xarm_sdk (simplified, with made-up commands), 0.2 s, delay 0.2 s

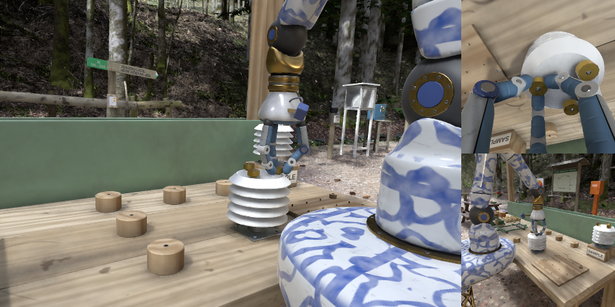R 370 -24 136, 0 0 -100, 79 62 0, 17, tips 0 -16 146, 14 8 146, -15 8 146. Camera -109 438 266, 80 -57 -16, -58 -82 4
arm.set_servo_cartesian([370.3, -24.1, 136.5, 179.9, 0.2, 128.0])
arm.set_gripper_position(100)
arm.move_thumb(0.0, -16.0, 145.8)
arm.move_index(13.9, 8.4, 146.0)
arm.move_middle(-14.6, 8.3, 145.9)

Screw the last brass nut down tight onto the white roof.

arm.set_servo_cartesian([372.9, -21.8, 137.3, 180.0, 0.2, 126.2])
arm.set_gripper_position(10)
arm.move_thumb(0.0, 2.8, 135.4)
arm.move_index(-9.9, -6.0, 129.6)
arm.move_middle(9.1, -4.8, 130.4)
